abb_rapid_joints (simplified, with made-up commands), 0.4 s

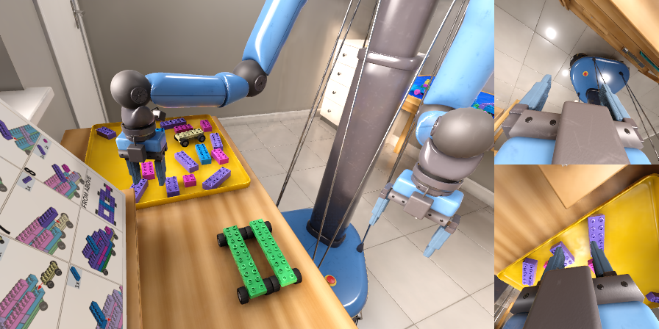R joints 3 22 78 0 -101 -47, 569 -243 66, -1 1 -100, 69 -72 -1, 51. L joints 12 -20 132 0 -111 -12, 296 261 94, 0 0 -100, 0 -100 0, 94. Torso joints 664. Base. Camera 773 261 472, -61 -55 -57, -70 71 7
T_ROB_R: MoveAbsJ [3.4,22.4,78.4,0.4,-101.1,-47.2], v10, fine, tool0;
T_ROB_R: g_MoveTo 51.5;
T_ROB_L: MoveAbsJ [11.9,-20.0,131.6,-0.1,-111.4,-11.8], v10, fine, tool0;
T_ROB_L: g_MoveTo 94.0;
Set_torso [664.1];
Set_base [0.0,0.0,0.0];

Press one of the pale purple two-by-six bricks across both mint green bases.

T_ROB_R: MoveAbsJ [6.6,28.1,68.0,0.2,-96.2,-48.1], v150, fine, tool0;
Set_base [0.1,0.1,0.0];
